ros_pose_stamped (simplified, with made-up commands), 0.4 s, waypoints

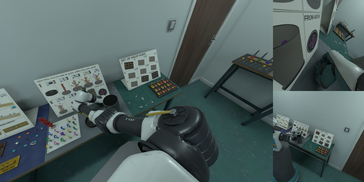R 560 -219 -4, 0 0 -100, -25 -97 0, 0, tips 18 36 106, 19 54 108, 7 45 65, -10 41 59, -22 41 53. Base. Head -48 47. Camera 49 -62 664, 45 -51 -74, -75 -66 1
pose: {position: {x: 0.5601, y: -0.2192, z: -0.0038}, orientation: {x: 0.992, y: -0.125, z: -0.002, w: 0.001}}
gripper: {position: 0.0000}
thumb: {thumb_x: 0.0176, thumb_y: 0.0361, thumb_z: 0.1058}
index: {index_x: 0.0190, index_y: 0.0541, index_z: 0.1075}
middle: {middle_x: 0.0066, middle_y: 0.0446, middle_z: 0.0651}
ring: {ring_x: -0.0099, ring_y: 0.0414, ring_z: 0.0588}
little: {little_x: -0.0216, little_y: 0.0407, little_z: 0.0532}
base: {forward: 0.0000, left: 0.0000, turn_left: 0.000}
head: {pan: -0.846, tilt: 0.819}

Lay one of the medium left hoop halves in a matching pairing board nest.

pose: {position: {x: 0.5601, y: -0.2193, z: -0.0035}, orientation: {x: 0.999, y: -0.040, z: 0.000, w: 0.002}}
thumb: {thumb_x: 0.0182, thumb_y: 0.0382, thumb_z: 0.1043}
index: {index_x: 0.0196, index_y: 0.0519, index_z: 0.1060}
middle: {middle_x: 0.0066, middle_y: 0.0441, middle_z: 0.0664}
ring: {ring_x: -0.0104, ring_y: 0.0410, ring_z: 0.0594}
little: {little_x: -0.0216, little_y: 0.0407, little_z: 0.0542}
base: {forward: -0.0001, left: -0.0003, turn_left: -0.001}
